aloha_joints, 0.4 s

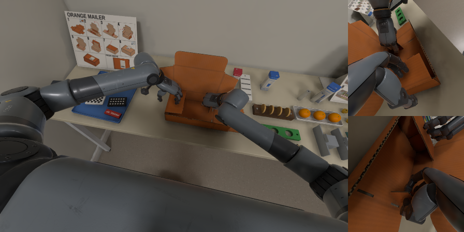R joints 27 40 -56 100 30 -46 -20, 569 -91 39, 39 -24 -89, 31 94 -12, 0, tips 18 37 107, 25 54 107, 6 45 60, -14 42 57. L joints 37 57 -53 111 72 -58 -26, 512 127 106, 3 14 -99, -22 97 13, 58, tips 17 -10 124, 27 -86 125, 6 -83 125, -16 -84 121. Torso joints 734. Base. Camera 110 14 672, 49 10 -87, 21 -98 0
[0.641, 0.987, -0.923, 1.937, 1.263, -1.015, -0.459, 0.61, 0.017, -0.010, 0.124, 0.027, -0.086, 0.125, 0.006, -0.083, 0.125, -0.016, -0.084, 0.121, 0.479, 0.704, -0.977, 1.746, 0.518, -0.804, -0.345, 0.00, 0.018, 0.037, 0.107, 0.025, 0.054, 0.107, 0.006, 0.045, 0.060, -0.014, 0.042, 0.057, 0.734, 0.000, 0.000, 0.000]

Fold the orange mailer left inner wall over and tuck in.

[0.682, 0.962, -0.937, 1.886, 1.351, -1.044, -0.684, 0.62, 0.017, -0.010, 0.124, 0.027, -0.088, 0.124, 0.006, -0.083, 0.125, -0.016, -0.084, 0.121, 0.487, 0.690, -0.990, 1.704, 0.539, -0.789, -0.363, 0.00, 0.020, 0.053, 0.100, 0.024, 0.043, 0.100, 0.006, 0.045, 0.063, -0.013, 0.042, 0.057, 0.733, 0.000, 0.000, 0.000]
